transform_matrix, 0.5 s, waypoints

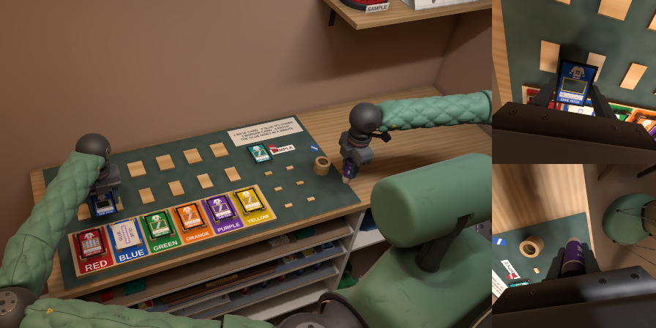R 508 -342 122, 0 0 -100, -98 22 0, 29. L 831 325 68, 1 0 -100, -22 -98 0, 63. Base. Camera -132 600 1163, 55 -46 -69, -58 -81 7
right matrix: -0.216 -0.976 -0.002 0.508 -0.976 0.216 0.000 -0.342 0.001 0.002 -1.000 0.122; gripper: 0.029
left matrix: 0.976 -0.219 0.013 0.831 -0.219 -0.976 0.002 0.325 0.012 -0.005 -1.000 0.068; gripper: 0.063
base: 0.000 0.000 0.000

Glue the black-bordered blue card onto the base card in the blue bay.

right matrix: -0.216 -0.976 -0.001 0.508 -0.976 0.216 -0.001 -0.342 0.002 0.000 -1.000 0.123; gripper: 0.021
left matrix: 0.976 -0.219 0.006 0.725 -0.219 -0.976 -0.003 0.312 0.007 0.001 -1.000 0.058; gripper: 0.061
